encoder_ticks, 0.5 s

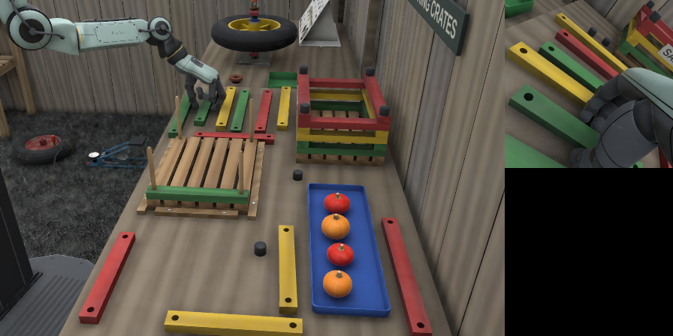R joints -48 12 73 -26 -58 47, 505 384 871, 0 0 -100, 99 17 0, 37, tips 20 28 149, 31 85 150, 8 83 149, -13 49 80. Torso joints 837. Base. Camera 1001 -929 1483, -22 83 -52, 97 25 0
1499,2189,2884,1748,1386,2583,37,20,28,149,31,85,150,8,83,149,-13,49,80,837,0,0,2048

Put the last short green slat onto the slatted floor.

1500,2190,2882,1752,1385,2580,25,19,33,149,30,78,150,8,77,150,-13,49,79,836,0,0,2048
